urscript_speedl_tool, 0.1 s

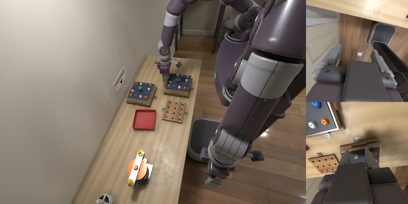R 0 709 710, 0 100 0, 30 0 95, 46. L 129 555 122, -1 100 -1, 28 1 96, 94. Base. Camera 800, -10 80 59, 99 12 0

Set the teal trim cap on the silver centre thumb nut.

speedl(in_tool([0.129, 0.212, 0.039, 0.00, 0.00, 0.00]), a=5) # right
rq_move(130) # right
speedl(in_tool([0.003, 0.000, 0.000, 0.00, 0.00, 0.00]), a=5) # left
rq_move(0) # left
set_base([0.000, 0.000, 0.00])
